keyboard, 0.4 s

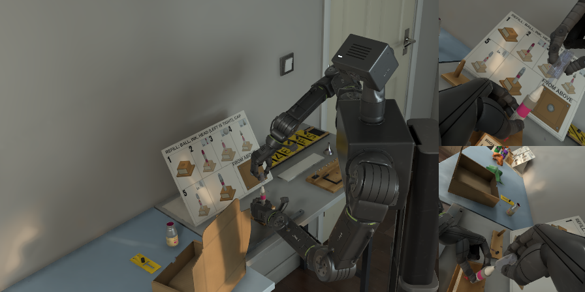R 82 1071 1689, -2 100 2, -94 -1 -33, 7, tips 11 29 104, 19 50 106, 4 46 105, -9 35 47, -18 35 42. L 83 1176 1683, 19 23 96, 98 0 -19, 12, tips 13 -26 105, 20 -51 105, 5 -50 105, -9 -35 47, -18 -35 42. Base. Camera 1245, -3 49 87, 100 6 0

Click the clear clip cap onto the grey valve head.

R> f24 w1 x7 L> x12
